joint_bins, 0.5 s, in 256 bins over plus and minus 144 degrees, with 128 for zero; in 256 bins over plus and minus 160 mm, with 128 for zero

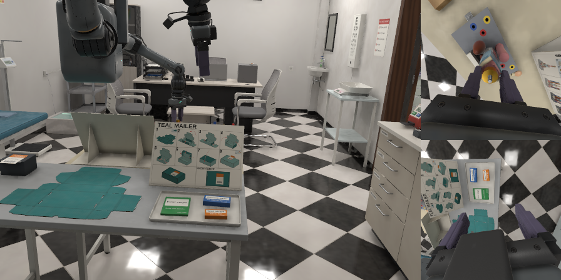R joints 5 125 14 124 -66 42 140, 374 -359 581, 12 19 -97, 2 -98 -19, 94. L joints 28 84 -55 84 -63 -2 -144, 334 614 185, 0 0 -100, -78 -62 0, 38. Torso joints 623. Base. Camera 264 -1461 681, 12 95 -28, 99 -12 4

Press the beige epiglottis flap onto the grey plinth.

128 128 128 128 128 128 128 255 126 132 127 131 131 131 134 102 128 128 128 128
